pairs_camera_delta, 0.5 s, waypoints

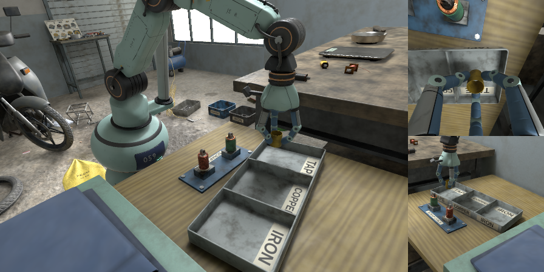R 194 3 645, 7 87 48, 91 -25 34, 25, tips 0 -21 146, 17 10 146, -19 11 146. Base. Camera 407, -8 -87 -48

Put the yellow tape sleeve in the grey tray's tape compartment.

position x=+4 y=+40 z=+22 rotation rx=+0.0 ry=+0.0 rz=-0.1 grip=-15 thumb thumb_x=+0 thumb_y=+4 thumb_z=-2 index index_x=-6 index_y=-3 index_z=-3 middle middle_x=+7 middle_y=-4 middle_z=-3 | base forward=+0 left=+0 turn_left=+0.0
